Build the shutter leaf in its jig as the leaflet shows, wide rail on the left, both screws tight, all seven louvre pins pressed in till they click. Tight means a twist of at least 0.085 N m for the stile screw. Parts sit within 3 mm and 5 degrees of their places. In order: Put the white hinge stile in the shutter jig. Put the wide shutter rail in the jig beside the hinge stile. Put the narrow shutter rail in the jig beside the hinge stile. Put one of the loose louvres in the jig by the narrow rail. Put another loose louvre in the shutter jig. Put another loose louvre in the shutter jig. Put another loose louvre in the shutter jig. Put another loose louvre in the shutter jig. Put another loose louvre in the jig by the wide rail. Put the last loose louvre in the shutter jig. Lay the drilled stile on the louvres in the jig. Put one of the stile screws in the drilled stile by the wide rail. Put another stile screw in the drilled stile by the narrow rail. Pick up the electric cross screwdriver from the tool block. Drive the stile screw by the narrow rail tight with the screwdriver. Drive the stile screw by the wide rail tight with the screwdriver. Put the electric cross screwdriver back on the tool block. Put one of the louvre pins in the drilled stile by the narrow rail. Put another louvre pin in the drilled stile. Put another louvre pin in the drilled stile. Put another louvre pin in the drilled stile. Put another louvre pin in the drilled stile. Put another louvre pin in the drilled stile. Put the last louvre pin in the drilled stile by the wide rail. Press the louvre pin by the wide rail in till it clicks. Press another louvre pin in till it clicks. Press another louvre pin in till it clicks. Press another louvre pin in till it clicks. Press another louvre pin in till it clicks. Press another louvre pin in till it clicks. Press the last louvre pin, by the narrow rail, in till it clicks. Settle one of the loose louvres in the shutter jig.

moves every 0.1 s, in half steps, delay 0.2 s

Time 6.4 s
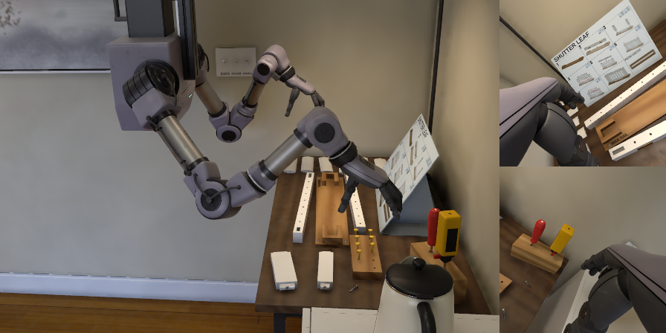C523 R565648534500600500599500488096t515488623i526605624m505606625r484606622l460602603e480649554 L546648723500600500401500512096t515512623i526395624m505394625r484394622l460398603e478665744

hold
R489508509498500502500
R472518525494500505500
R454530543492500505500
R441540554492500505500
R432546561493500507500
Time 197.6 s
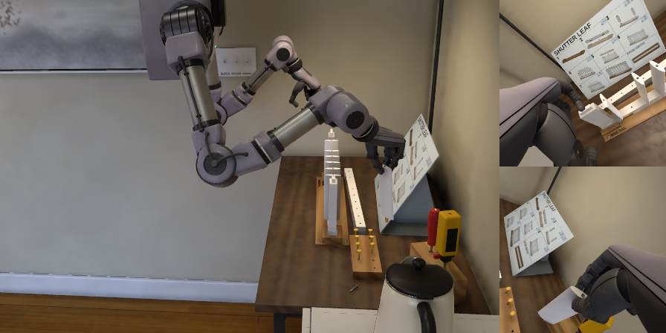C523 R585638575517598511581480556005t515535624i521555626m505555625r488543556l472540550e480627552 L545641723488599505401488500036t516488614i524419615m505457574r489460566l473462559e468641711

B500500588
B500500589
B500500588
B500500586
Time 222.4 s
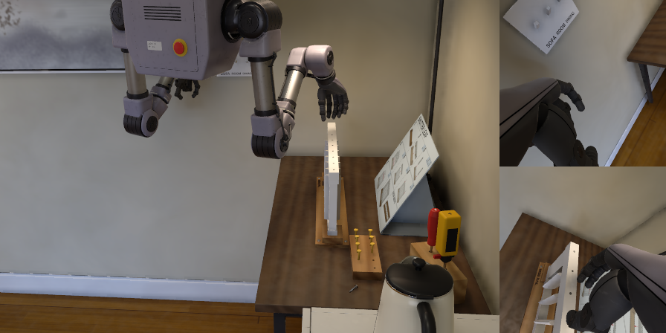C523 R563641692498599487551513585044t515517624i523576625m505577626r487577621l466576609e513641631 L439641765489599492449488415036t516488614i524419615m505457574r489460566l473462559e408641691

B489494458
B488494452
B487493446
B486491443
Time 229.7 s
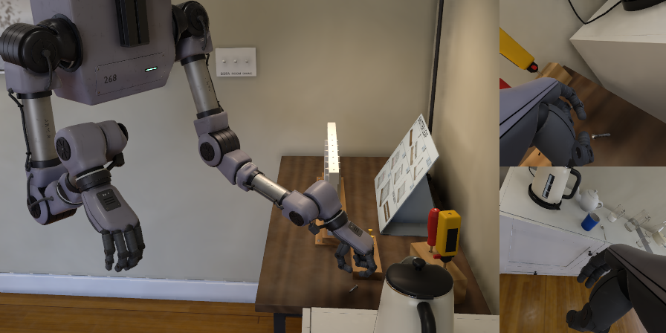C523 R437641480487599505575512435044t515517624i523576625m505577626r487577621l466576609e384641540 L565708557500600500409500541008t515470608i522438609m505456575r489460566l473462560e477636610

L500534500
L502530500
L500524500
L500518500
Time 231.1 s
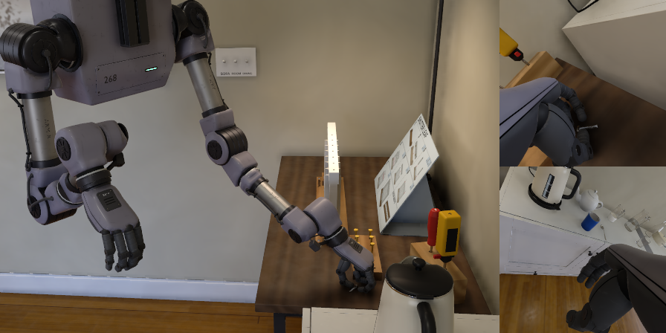C523 R437641480487599505575512435044t515517624i523576625m505577626r487577621l466576609e384641540 L565719557500600499409500541002t515466608i522441609m505456575r489460566l473462559e483634606

Lt500497500i499504500
Li499504500
Lt500497501
Lt500501500i500499500
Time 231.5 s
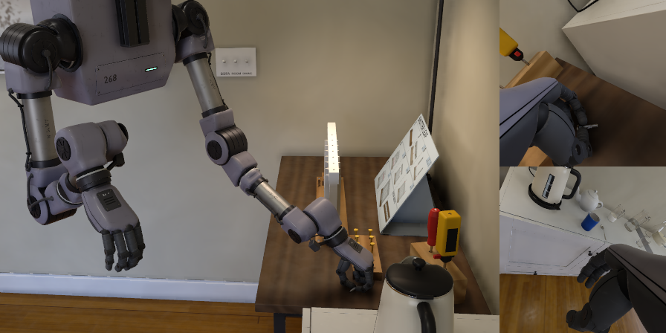C523 R437641480487599505575512435044t515517624i523576625m505577626r487577621l466576609e384641540 L565719557500600499409500541000t515463608i521447609m505456575r489460566l473462559e482634607

Lt501498499i500502499m500500499r500500499l500500499
Lt501497499i500503498m500500497r500500497l500500498
L498502502l500500497
L498494502m500500497r500500497
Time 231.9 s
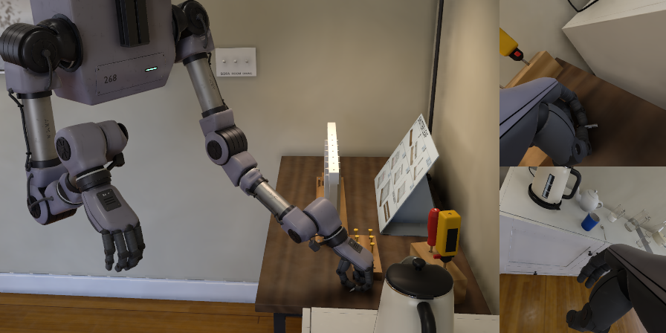C523 R437641480487599505575512435044t515517624i523576625m505577626r487577621l466576609e384641540 L565719557500600500409500541000t515462608i521448609m505456574r489460566l473462559e482634607

L498482500i500503499m500500497r500499497l500500498
L500470500m500500497l500499498
L500462498i500504498m500500497
L500460500t500497499
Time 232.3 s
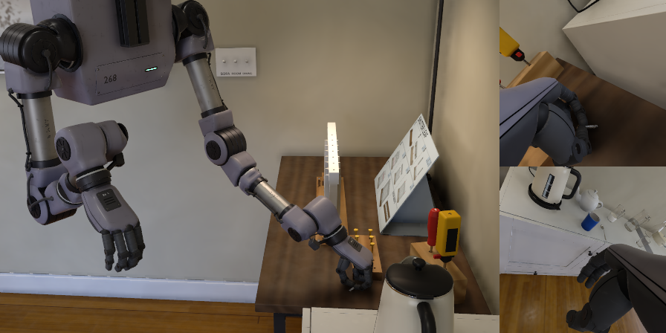C523 R437641480487599505575513435044t515517624i523576625m505577626r487577621l466576609e384641540 L565717558500600500409500541000t516461608i521449609m505456571r489460562l473462556e481634607

L500460500
L500474500
hold
hold
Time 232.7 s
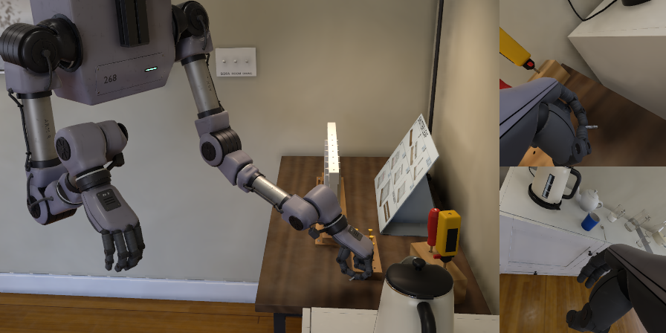C523 R437641480487599505575513435044t515517624i523576625m505577626r487577621l466576609e384641540 L565709558500600500409500541000t515461608i521449609m505456568r488459561l473462555e478636610

hold
L510486521506498497500
L519472546509494493500
L525458568513492491500
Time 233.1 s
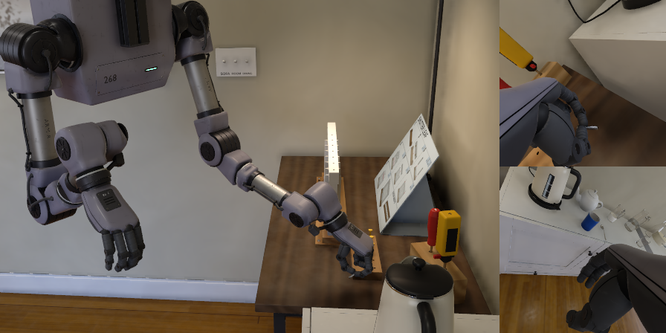C523 R437641480487599505575512435044t515517624i523576625m505577626r487577621l466576609e384641540 L565708558500600500409500541000t515461608i521449609m505456568r488459561l473462555e477636610

L528452580517490488500
L535444587519488486500
L538438595519488486500
L536436599519488486500
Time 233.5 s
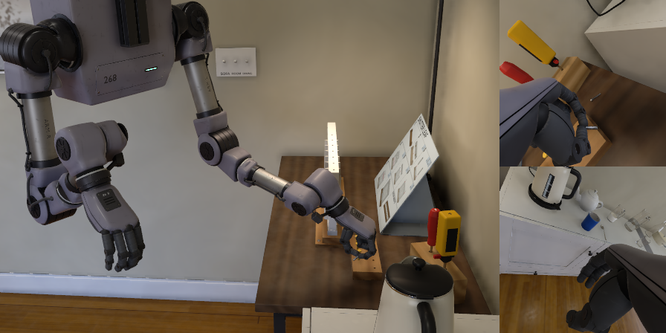C523 R437641480487599505575513435044t515517624i523576625m505577626r487577621l466576609e384641540 L570700571506599509407503536000t515461608i521449609m505456568r488459561l473462555e476638617

L534436597519488484500
L532436599520488484500
L528436600520486484500
L524438602520488484500
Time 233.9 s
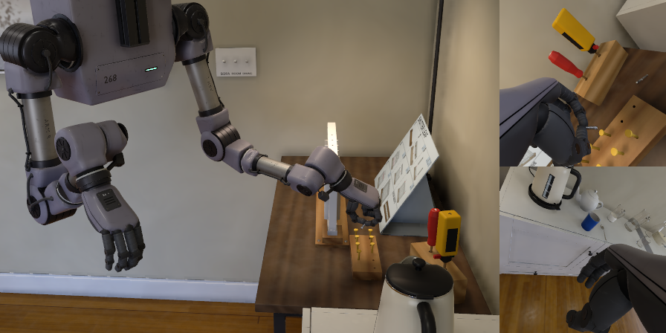C523 R437641480487599505575513435044t515517624i523576625m505577626r487577621l466576609e384641540 L578686592516596523404509528000t515461608i521449609m505456568r488459561l473462555e478638630

L519438605522488484500
L511442607522488484500
L505442608524490483500
L499446609527490485500
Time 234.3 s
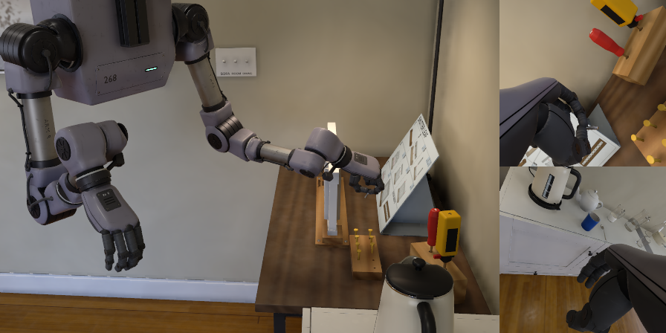C523 R437641480488599505575513435044t515517624i523576625m505577626r487577621l466576609e384641540 L583672614524589539404516522000t515461608i521449609m505456568r488459561l473462555e480637645

L495448609527490485500
L491454607529492485500
L485456614531492485500
L481462616533490485500
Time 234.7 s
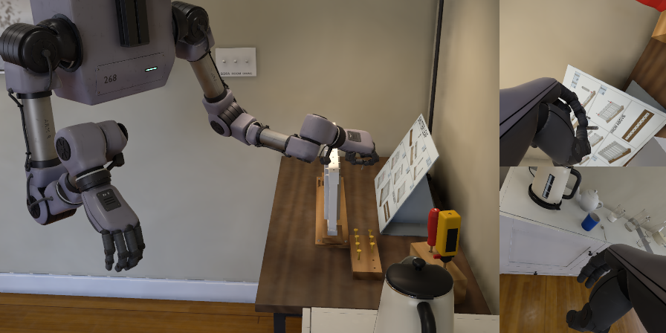C523 R437641480488599505575513435044t515517624i523576625m505577626r487577621l466576609e384641540 L583660638530578556405524518000t515461608i521449609m505456568r488459561l473462555e481630665

L480470617533490485500
L480478617533490485500
L480484619533490485500
L482488622532490483500
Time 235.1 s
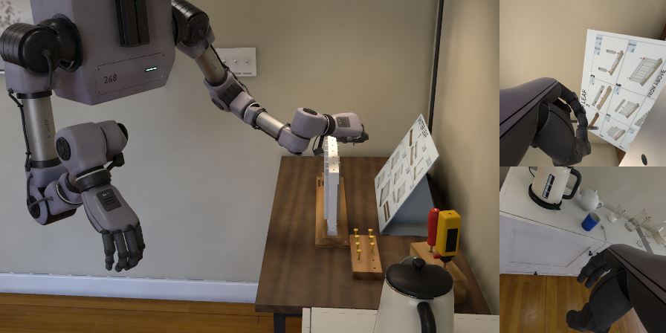C523 R437641480488599505575513435044t515517624i523576625m505577626r487577621l466576609e384641540 L580651663534559573407531518000t515461608i521449609m505456568r488459561l473462555e481616687

L484490620530492481500
L484490624530494481500
L484492624528496481500
L486498618524498483500
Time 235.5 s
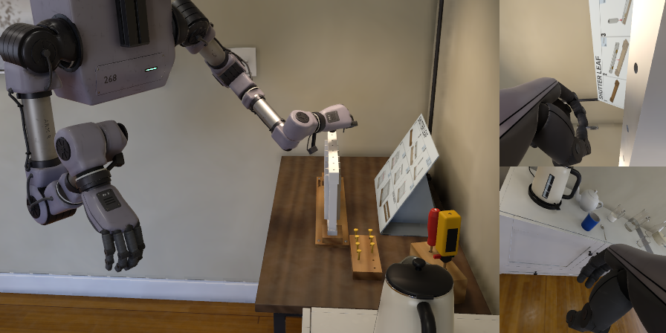C523 R437641480488599505575513435044t515517624i523576625m505577626r487577621l466576609e384641540 L576647689535536586410538521000t515461608i521449609m505456568r488459561l473462555e482600700

L485504610521500486500
L485508594515500490500
L489512571509500493500
L492516545
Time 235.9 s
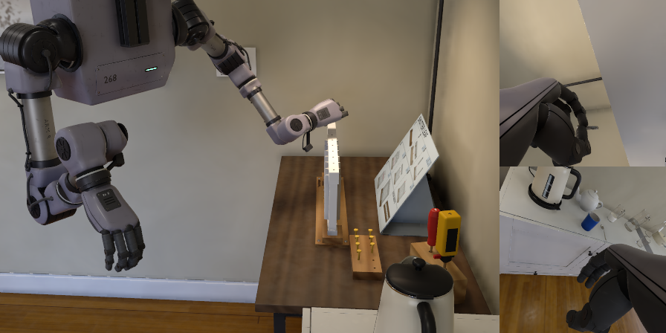C523 R437641480488599505575512435044t515517624i523576625m505577626r487577621l466576609e384641540 L573646714537515592415545527000t515461608i521449609m505456568r488459561l473462555e482592704

L496520520
L499518506500500500500
L500512500
hold
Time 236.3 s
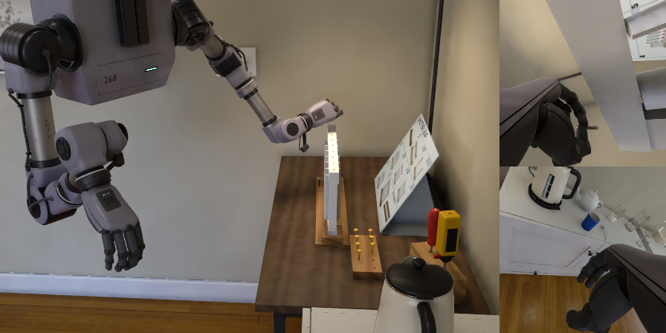C523 R437641480487599505575512435044t515517624i523576625m505577626r487577621l466576609e384641540 L571649725538510592416546529000t515461608i521449609m505456568r488459561l473462555e479595704

L500502500
hold
L500500500
hold
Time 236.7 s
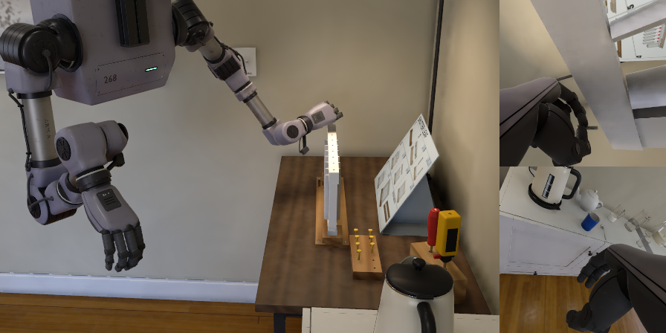C523 R437641480487599505575512435044t515517624i523576625m505577626r487577621l466576609e384641540 L571650725538510592416546530000t515461608i521449609m505456568r488459561l473462555e479597703

L500498500496500504500
L500498500493500509500
L502498502489500513500
L502496502486500518500
L502494502480500522500
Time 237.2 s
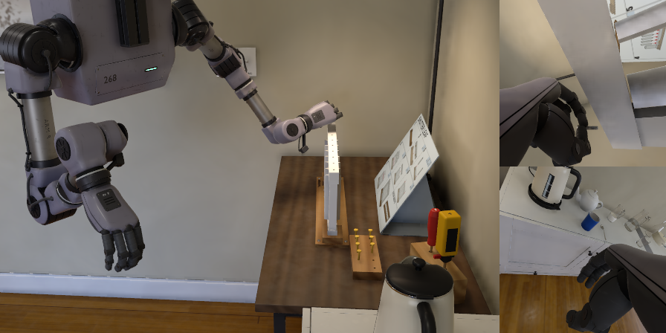C523 R437641480487599505575512435044t515517624i523576625m505577626r487577621l466576609e384641540 L571650725538513592415544528000t515461608i521449609m505456568r488459561l473462555e479594704

L504498500480500524500
L504502498486498518500
L500504496t502496499
hold
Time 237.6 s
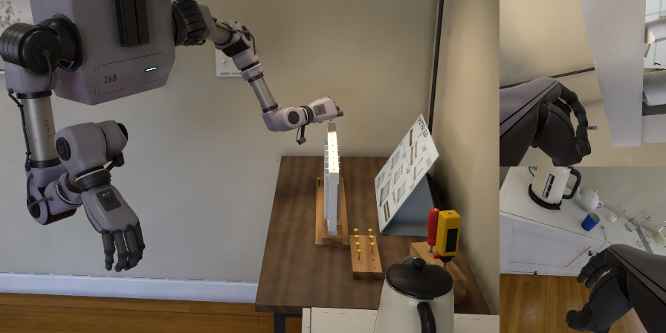C523 R437641480487599505575513435044t515517624i523576625m505577626r487577621l466576609e384640540 L571650726535530589409534524000t515461608i521449609m505456568r488459561l473462555e490576708

hold
hold
L502498502506500495500
L500500500511500491500
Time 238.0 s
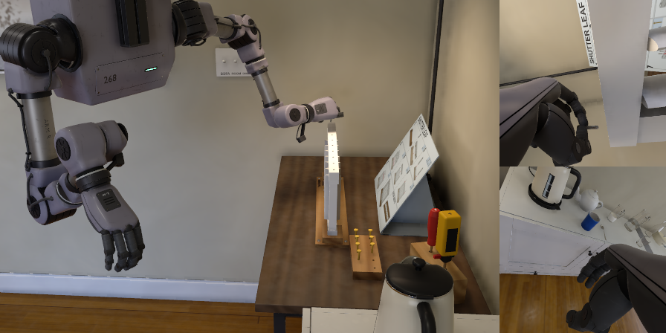C523 R437641480487599505575513435044t515517624i523576625m505577626r487577621l466576609e384641540 L571651725533534588408532522000t515461608i521449609m505456568r488459561l473462555e493573707

L498502498515500488500
L498500500519502486500
L500500500519502484500
L498502500515500486500
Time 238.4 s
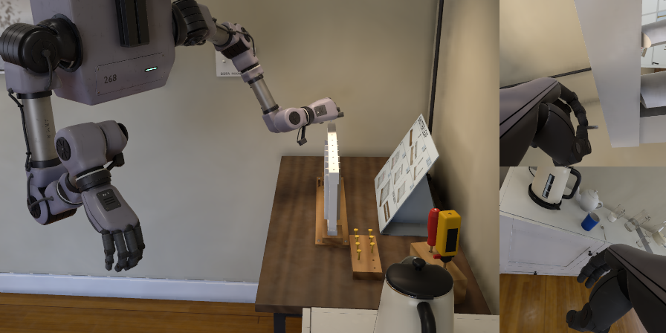C523 R437641480487599505575512435044t515517624i523576625m505577626r487577621l466576609e384641541 L571651725534526590410535524000t515461608i521449610m505456568r488459561l473462555e486582708

L500502500511500491500
L500500500507500493500
L500498500506500495500
hold
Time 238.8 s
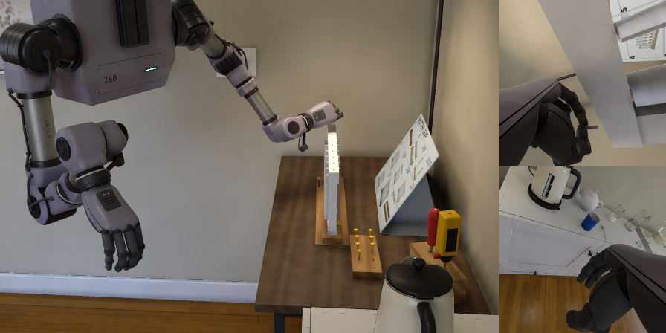C523 R437641480487599504575512435044t515517624i523576625m505577626r487577621l466576609e384641541 L571650725536512592413541528000t515461608i521449610m505456568r488459561l473462555e480594704

hold
L500500500
L500506500
L500510500502500502500
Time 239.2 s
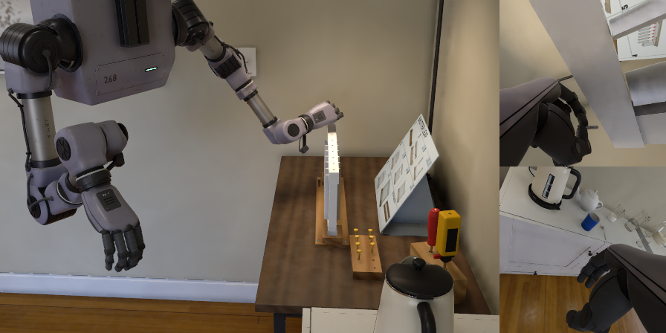C523 R437641480487599505575512435044t515517624i523576625m505577626r487577621l466576609e384641540 L571650725536509593414542529000t515461608i521449610m505456568r488459561l473462555e479595704

L498512500
L498512502502500502500
L498510502
L500504500
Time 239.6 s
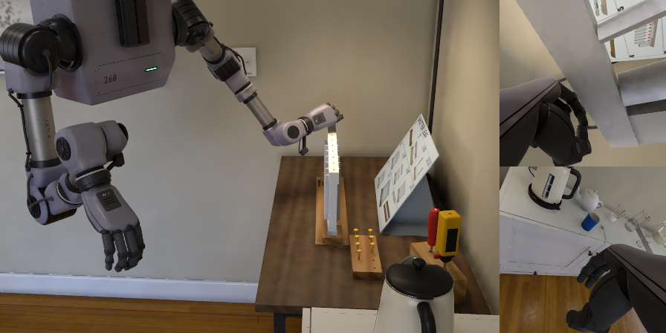C523 R437641480487599505575512435044t515517624i523576625m505577626r487577621l466576609e384641540 L571652725536509593414541530000t515461608i521449610m505456568r488459561l473462555e479597703

hold
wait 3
L500502500
L500504500498500502500
L500506500
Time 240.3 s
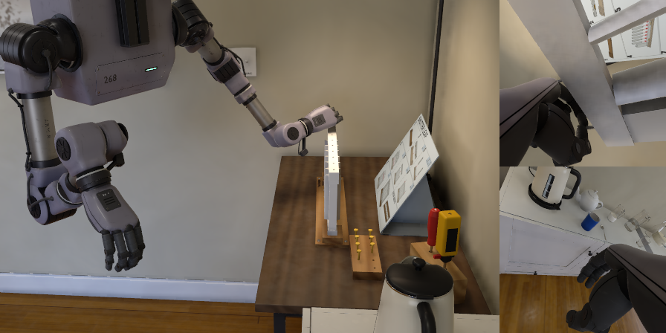C523 R437641480487599505575512435044t515517624i523576625m505577626r487577621l466576609e384641540 L571653725536508593414540530000t515461608i521449610m505456568r488459561l473462555e478599702

L500506500
L500508500
L500508500
L498498500
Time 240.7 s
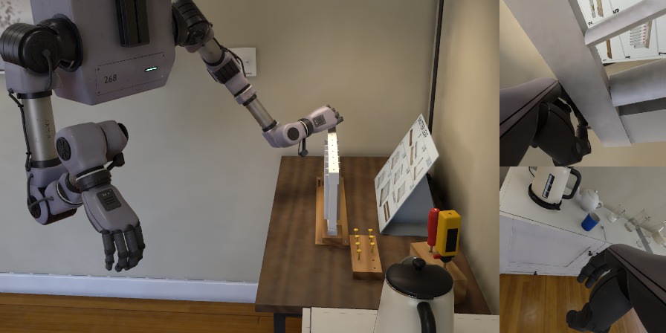C523 R437641480487599505575512435044t515517624i523576625m505577626r487577621l466576609e384640540 L571654725536509593413540530000t515461608i521449610m505456568r488459561l473462555e478599702

hold
hold
hold
hold
